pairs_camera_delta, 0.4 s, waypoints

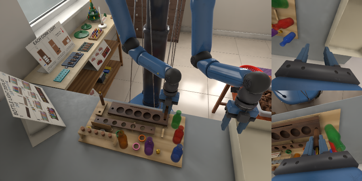R 167 107 891, -1 77 64, 97 17 -19, 19. L 394 154 676, -3 81 59, 96 17 -20, 50. Base. Camera 855, -3 -67 -74

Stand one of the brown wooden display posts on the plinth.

R: position x=+0 y=+10 z=+10 grip=-19 | L: position x=+0 y=+0 z=+0 | base forward=+0 left=+0 turn_left=+0.0
